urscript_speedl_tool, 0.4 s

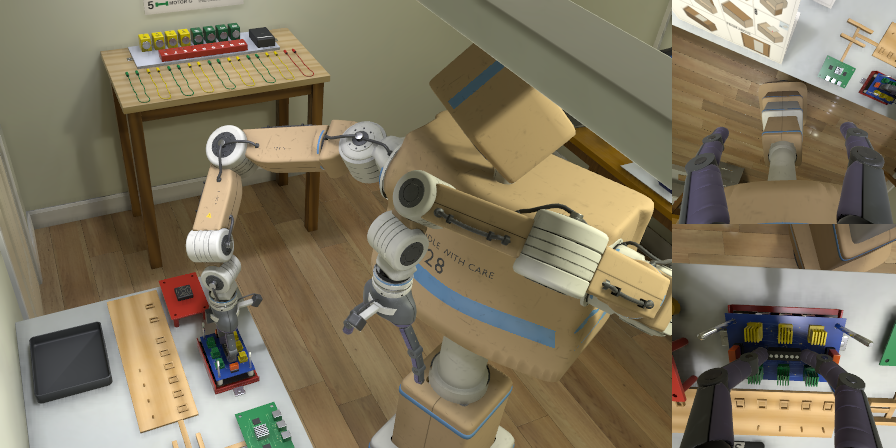R -187 1220 1058, 0 100 0, 41 0 -91, 36, tips 0 -26 146, 0 26 147. L 120 862 752, 0 100 0, -75 0 67, 126, tips 0 75 146, 0 -74 147. Base. Camera 2095, 3 62 78, 100 -5 0

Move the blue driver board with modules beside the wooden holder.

speedl(in_tool([0.000, -0.001, -0.067, 0.00, 0.00, 0.00]), a=5) # right
rq_move(216) # right
set_thumb([0.000, 0.021, -0.009]) # right
set_index([0.000, -0.030, -0.013]) # right
speedl(in_tool([0.000, 0.000, 0.000, 0.00, 0.00, 0.00]), a=5) # left
rq_move(0) # left
set_thumb([0.000, 0.000, 0.000]) # left
set_index([0.000, 0.000, 0.000]) # left
set_base([0.000, 0.000, 0.000])
